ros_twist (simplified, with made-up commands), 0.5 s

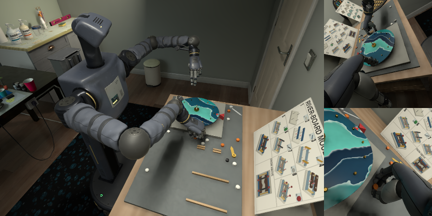R 534 12 27, 0 1 -100, 98 17 0, 13, tips 15 33 125, 24 62 125, 6 60 125, -10 40 66, -21 39 60. L 433 388 130, 0 1 -100, -35 94 1, 96, tips 15 12 123, 24 -106 124, 7 -106 126, -10 -40 66, -21 -39 60. Base. Camera 609 -623 742, -28 72 -64, 95 32 -5

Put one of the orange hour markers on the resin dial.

right_twist: {linear: {x: -0.001, y: 0.001, z: 0.020}, angular: {x: 0.00, y: 0.00, z: 0.00}}
right_gripper: {position: 0.000}
right_thumb: {thumb_x: 0.004, thumb_y: 0.037, thumb_z: -0.012}
right_index: {index_x: -0.002, index_y: -0.022, index_z: -0.004}
right_middle: {middle_x: 0.000, middle_y: -0.018, middle_z: -0.006}
right_ring: {ring_x: 0.000, ring_y: 0.000, ring_z: -0.011}
right_little: {little_x: 0.001, little_y: 0.003, little_z: -0.009}
left_twist: {linear: {x: 0.000, y: 0.000, z: 0.000}, angular: {x: 0.00, y: 0.00, z: 0.00}}
left_gripper: {position: 0.096}
left_thumb: {thumb_x: 0.000, thumb_y: 0.000, thumb_z: 0.000}
left_index: {index_x: 0.000, index_y: 0.000, index_z: 0.000}
left_middle: {middle_x: 0.000, middle_y: 0.000, middle_z: 0.000}
left_ring: {ring_x: 0.000, ring_y: 0.000, ring_z: 0.000}
left_little: {little_x: 0.000, little_y: 0.000, little_z: 0.000}
cmd_vel: {linear: {x: 0.000, y: 0.000}, angular: {z: 0.000}}
